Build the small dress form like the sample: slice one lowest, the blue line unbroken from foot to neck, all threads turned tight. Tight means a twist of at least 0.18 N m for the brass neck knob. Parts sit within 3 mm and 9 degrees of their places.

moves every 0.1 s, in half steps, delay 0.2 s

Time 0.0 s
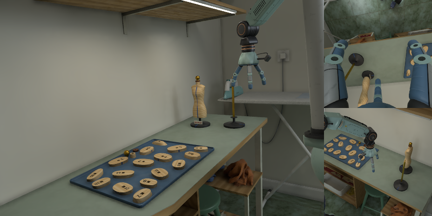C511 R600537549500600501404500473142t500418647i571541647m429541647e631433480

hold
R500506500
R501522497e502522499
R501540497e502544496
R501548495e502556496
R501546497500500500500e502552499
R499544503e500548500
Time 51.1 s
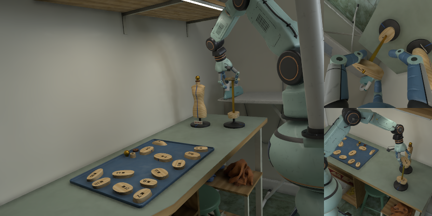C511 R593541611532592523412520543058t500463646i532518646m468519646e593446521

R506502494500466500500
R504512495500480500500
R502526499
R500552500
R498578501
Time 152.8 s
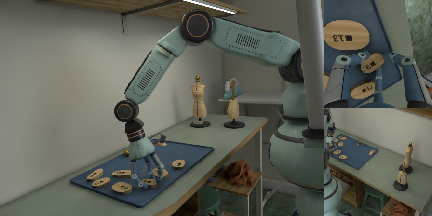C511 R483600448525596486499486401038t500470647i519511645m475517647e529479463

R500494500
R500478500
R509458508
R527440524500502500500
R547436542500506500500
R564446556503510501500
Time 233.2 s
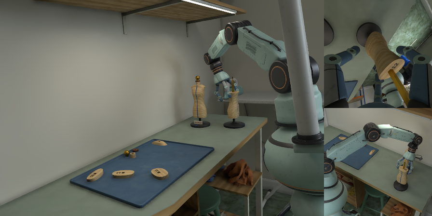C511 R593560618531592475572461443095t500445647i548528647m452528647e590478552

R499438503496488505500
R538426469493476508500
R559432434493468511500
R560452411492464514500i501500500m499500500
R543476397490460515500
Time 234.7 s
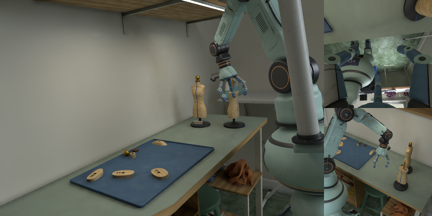C511 R585554564521596483592486536099t500442647i550529647m450529647e592440511

R422544420494446517500
R420542421494446517500
R419540419493444516500
R418536420495444515500
R416532421497446515500
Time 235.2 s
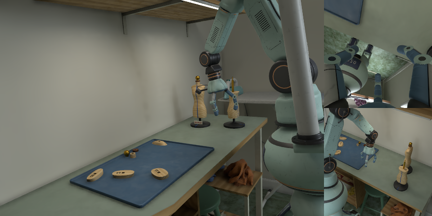C511 R564566542516598487563500578099t500442647i550529647m450529647e585439504

R414530422496446514500
R414528422496444514500
R410522420496444514500
R409518418498446513500
R409514418498446513500
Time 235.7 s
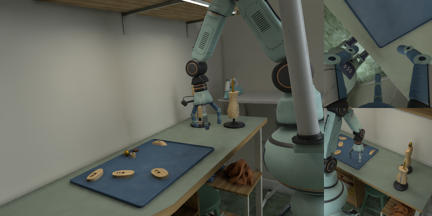C511 R544574522511599490519507598099t500442647i550529647m450529647e575441499

R410510420500448512500
R409506421500450512500
R407504417499450510500
R409504418500452509500
R409504418502454508500
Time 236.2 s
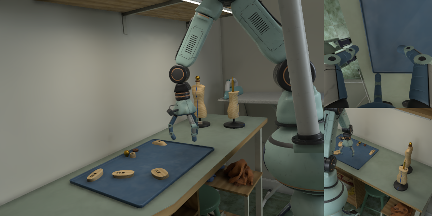C511 R517578497504600495462507592099t500442647i550529647m450529647e564445490

R411506417502456508500
R413510416501458506500
R421522423501462506500
R435530434501468506500
R457530458500478504500
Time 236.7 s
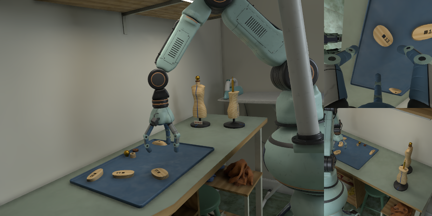C511 R493580474500600498426502567099t500442647i550529647m450529647e551453480

R478524478499488503500
R491512492499494503500
R498504497
hold
hold
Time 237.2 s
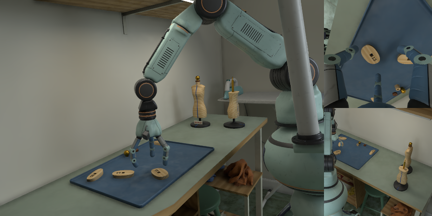C511 R483586463498600498415499552099t500442647i550529647m450529647e543461474

R500524504
R499546505
R499552505
R499546503
R499534503
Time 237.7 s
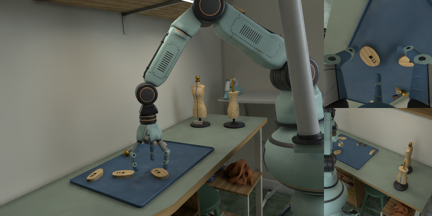C511 R483592463498600498415499552099t500442647i550529647m450529647e540464474

R500524500
R500514500
R500506500
hold
Rt500506500i495497500m505497500
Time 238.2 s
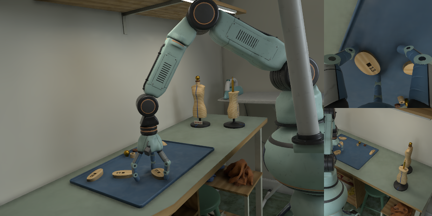C511 R482600464497600498415499552099t500442647i550529647m450529647e536469474

Rt500512500i490494500m510494500
Ri490494500m510494500
Rt500498500i495497500m501500500
Rt500498500m503496500
Rt500501499i497499499m506494499
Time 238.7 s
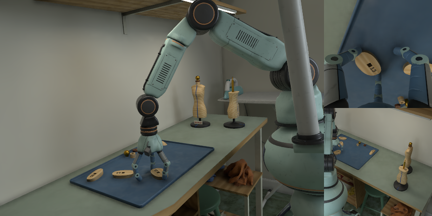C511 R482600464497600498415499552084t500449647i541524647m456527647e536469474

Rm505495499
Rt500508499i495497499m507494499
Rt500509500i495497500
Rt500509500m507493500
Rt500507500
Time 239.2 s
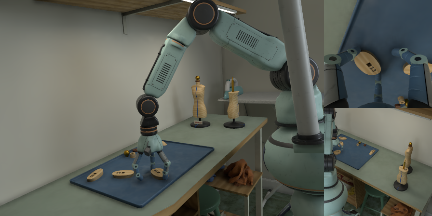C511 R482600464497600498415499552081t500447646i537522646m458526646e536469474

R500498500m506491500
R500486500
R502470503
R517450518500502500500m506490499
R534438536500504500500
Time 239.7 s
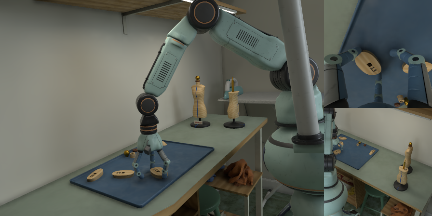C511 R482598464497600498415499552078t500448647i534520646m458527647e537468474

R551442554500508500500
R564452565502510499500
R569460569501512497500
R570466570499514498500
R574470573500514500500
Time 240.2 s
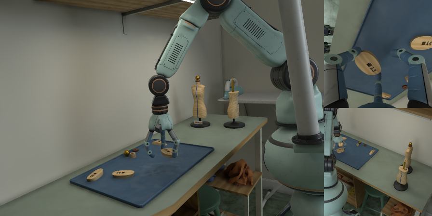C511 R495584477497600499418498558078t500448647i534520646m457526647e549455480

R574472573502514499500
R574472573501514497500
R574472573501514497500
R573474571501514497500
R576474572501516497500
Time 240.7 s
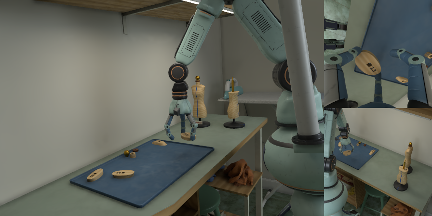C511 R513576495497600499426498567078t500448647i534520646m457526647e566443488

R576474572502516499500
R575474570502516499500
R575474570501516497500
R576474572501516497500
R575474570502516499500
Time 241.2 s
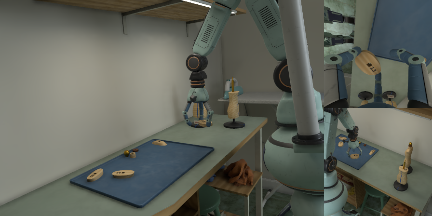C511 R536568517497600499438499578078t500448647i534520646m457526647e582437492

R575474570502518499500
R577474571501518497500
R579472570501518497500
R577472571502516499500
R576472569501516497500
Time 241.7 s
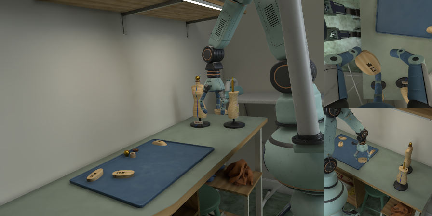C511 R557561536497600499451499587078t500448647i534520646m457526647e593433491

R576470569501518497500
R578470568501518497500
R579470570502518499500
R577468571502516499500
R576468572501516497500
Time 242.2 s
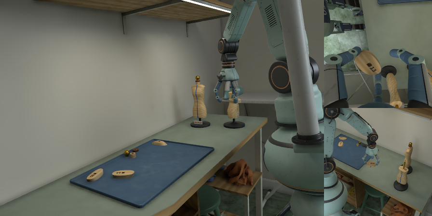C511 R578553555497600500466499594078t500448647i534520646m457526647e598432492

R575470570501516497500
R574468573501518497500
R572468574501518497500
R570468575502516499500
R568466579502516499500
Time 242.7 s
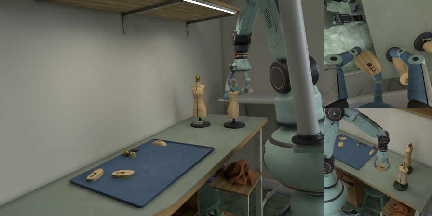C511 R599544574497600500481499598078t500448647i534520646m457526647e601434500

R562466580502514499500
R558466585500514500500
R546468589500514500500
R536470595502514499500
R520472599501514497500
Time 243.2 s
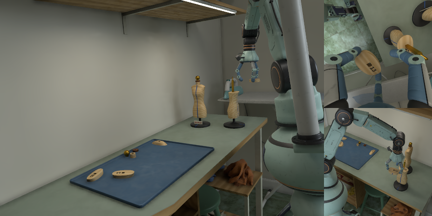C511 R616535596497600501496499600078t500448647i534520646m457526647e606439514

R504474604502514499500
R488478604502512499500
R477480601502512499500
R468484594503512501500
R468488581503510501500
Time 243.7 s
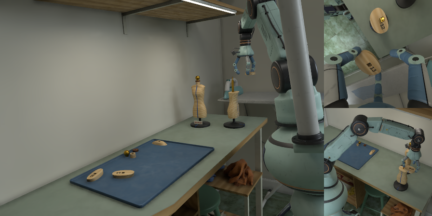C511 R618527624498600501508499600078t500448647i534520646m457526647e611453535

R477492557
R489496534502502499500
R496496516e504534519
Re503516505
R500500500501500502500
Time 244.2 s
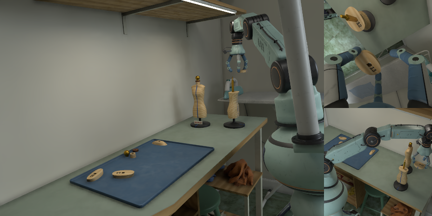C511 R613525640498600502515499599078t500448647i534520646m457526647e611473553

hold
hold
hold
B500504500
B499512500
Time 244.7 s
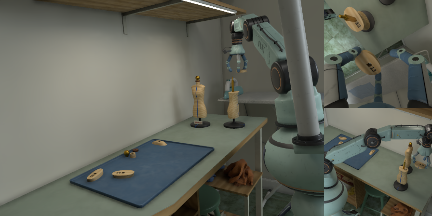C511 R613525640498600502515498599078t500448647i534520646m457526647e612475553

B499520500
B499526500
B499529500
B498530500
B498528500
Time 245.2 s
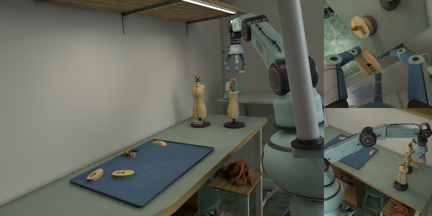C511 R608525632497600502515498599078t500448647i534520646m457526647e608475547

B499524500
B500517500
B500509500
hold
hold
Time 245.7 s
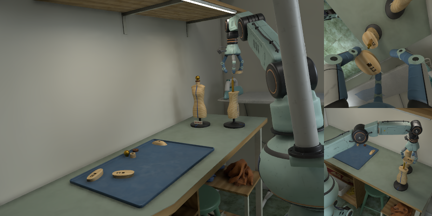C511 R600524621498600502515498599078t500448647i534520646m457526647e600475535

hold
hold
hold
hold
hold
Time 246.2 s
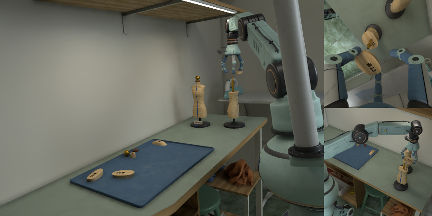C511 R601525622498600502515498599078t500448647i534520646m457526647e600475535

R477504488498500497500
R458508478495500496500
R463510480
R480510489
R494512497
R500516500
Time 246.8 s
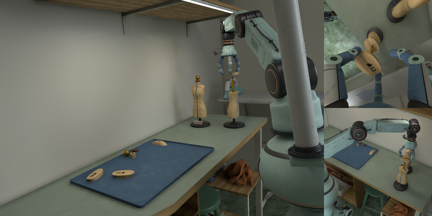C511 R594526618500600500515500599078t500448647i534520646m457526647e596471532

R500524500
R500526500
R500526500
R500526500
R500530500
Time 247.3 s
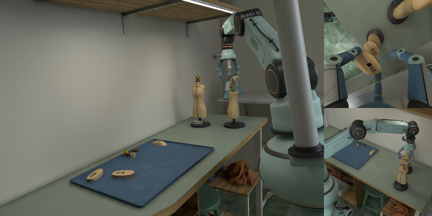C511 R594531618499600500515500599078t500448647i534520646m457526647e595470531

R500534500
R500556500
R499574498
R500560500
R500530500
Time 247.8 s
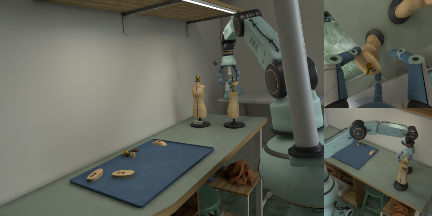C511 R594542618499600500515500599078t500448647i534520646m457526647e594471531

R500512500
R500506500t500505500m505493499
Rt500502500m502498500
R498500501t500499500i501501500m499501500
Rt500497500i503502500m497502500
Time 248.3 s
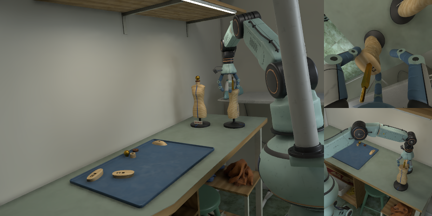C511 R594551618499600500515500599078t500448647i534520646m457526647e594472532

Rt500495500i505503500m495502500
Rt500488500i517509501m489505500
Rt500493500m493503500
Rt500498500i512507500m496501500
hold
